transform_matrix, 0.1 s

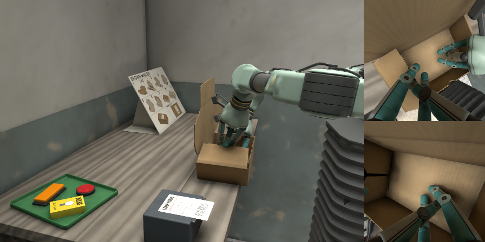R 548 -13 850, 28 43 -86, -35 -79 -50, 31, tips 0 34 130, 12 13 155, -18 10 154. L 560 68 937, 23 -33 -91, -11 -94 32, 30, tips 0 -34 129, 13 -12 156, -15 -8 156. Base. Camera 534 1005 1286, 18 -94 -29, -98 -19 0
right matrix: 0.895 -0.352 0.275 0.548 -0.442 -0.789 0.428 -0.013 0.067 -0.504 -0.861 0.850; gripper: 0.031; thumb: 0.000 0.034 0.130; index: 0.012 0.013 0.155; middle: -0.018 0.010 0.154
left matrix: 0.967 -0.109 0.229 0.560 -0.027 -0.942 -0.334 0.068 0.253 0.317 -0.914 0.937; gripper: 0.030; thumb: 0.000 -0.034 0.129; index: 0.013 -0.012 0.156; middle: -0.015 -0.008 0.156
base: 0.000 0.000 0.000

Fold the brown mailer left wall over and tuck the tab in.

right matrix: 0.895 -0.368 0.250 0.544 -0.443 -0.791 0.421 -0.014 0.043 -0.488 -0.872 0.833; gripper: 0.051; thumb: 0.000 0.033 0.130; index: 0.016 0.037 0.155; middle: -0.022 0.019 0.155
left matrix: 0.973 -0.100 0.208 0.564 0.020 -0.862 -0.506 0.093 0.230 0.497 -0.837 0.956; gripper: 0.031; thumb: 0.000 -0.035 0.129; index: 0.012 -0.013 0.155
